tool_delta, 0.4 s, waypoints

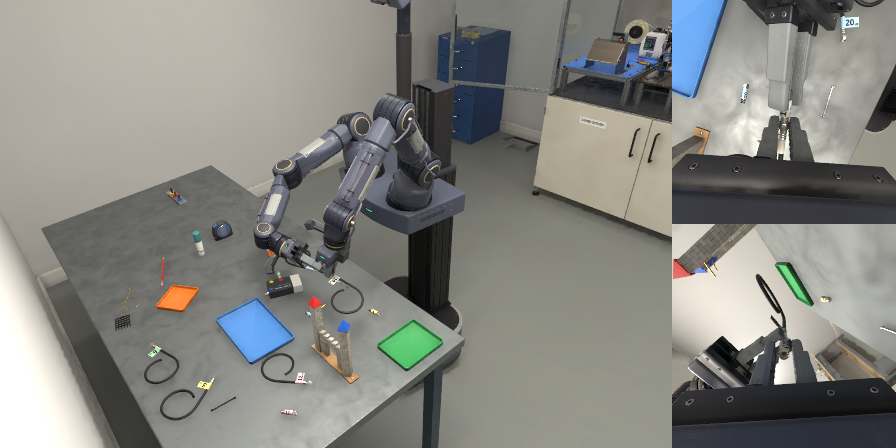R -122 934 1186, 80 20 -57, 19 82 55, 19. L -91 934 1165, -20 97 16, 58 -1 82, 11. Base. Camera 1070, -4 55 84, 100 8 0

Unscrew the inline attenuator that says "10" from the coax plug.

R500500500501499601500 L500500500500500500489 B500500500
